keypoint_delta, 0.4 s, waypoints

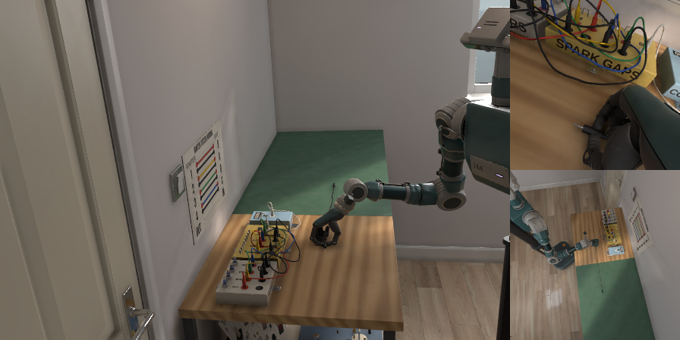R 167 856 1519, -6 94 -33, -98 0 20, 0, tips 18 35 105, 19 56 107, 7 43 70, -10 40 62, -21 39 56. Base. Camera 851, -3 34 94, 100 8 0

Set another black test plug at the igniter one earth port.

R500496501501501499501501499t501506498i501493497m500500495r500500496l500501497 B500500500
